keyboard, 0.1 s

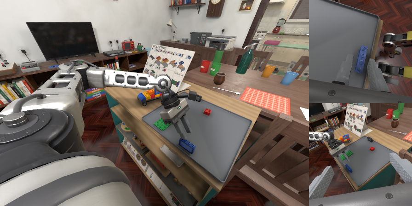R 309 48 24, -17 38 91, 98 -4 21, 110. L 121 348 283, 45 80 -41, -67 0 -74, 29. Base. Head 46 36. Camera 428, 0 59 81, 100 0 0

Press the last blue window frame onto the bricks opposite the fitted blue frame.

L> s1
